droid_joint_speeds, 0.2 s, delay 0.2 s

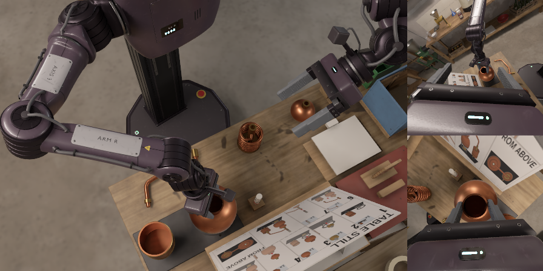R joints 109 48 -116 104 -58 4 108, 539 -179 985, 24 20 -95, 63 -78 -1, 58. L joints 113 33 -81 73 -66 56 28, 537 2 1330, -13 -84 -53, -78 42 -47, 110. Torso joints 760. Base. Camera 721 -323 2022, -32 21 -93, 56 83 -1

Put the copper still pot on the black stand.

[-0.01, 0.00, 0.00, -0.01, 0.01, 0.00, -0.01, 0.57, 0.00, -0.01, 0.00, -0.01, 0.00, 0.00, 0.00, 0.00, 0.000, 0.000, 0.000, 0.00]
